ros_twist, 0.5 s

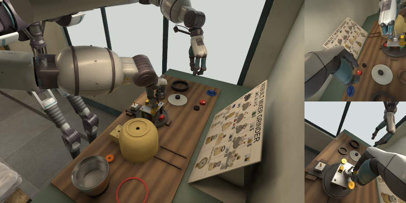R 722 41 131, 0 1 -100, 11 99 1, 3, tips 21 41 153, 24 72 155, 9 56 78. L 808 307 196, -1 1 -100, -72 70 1, 27, tips 21 -34 153, 34 -81 155, 9 -82 154. Base. Camera 1026 -508 629, -40 67 -62, 87 50 -2

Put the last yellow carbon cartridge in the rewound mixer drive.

right_twist: {linear: {x: 0.004, y: 0.005, z: -0.006}, angular: {x: -0.02, y: -0.01, z: -0.06}}
right_gripper: {position: 0.000}
right_thumb: {thumb_x: 0.004, thumb_y: -0.001, thumb_z: 0.000}
right_index: {index_x: 0.000, index_y: 0.000, index_z: 0.000}
right_middle: {middle_x: 0.000, middle_y: 0.000, middle_z: 0.000}
left_twist: {linear: {x: 0.000, y: 0.000, z: 0.000}, angular: {x: 0.00, y: 0.00, z: 0.00}}
left_gripper: {position: 0.027}
left_thumb: {thumb_x: 0.000, thumb_y: 0.000, thumb_z: 0.000}
left_index: {index_x: 0.000, index_y: 0.000, index_z: 0.000}
left_middle: {middle_x: 0.000, middle_y: 0.000, middle_z: 0.000}
cmd_vel: {linear: {x: 0.000, y: 0.000}, angular: {z: 0.000}}
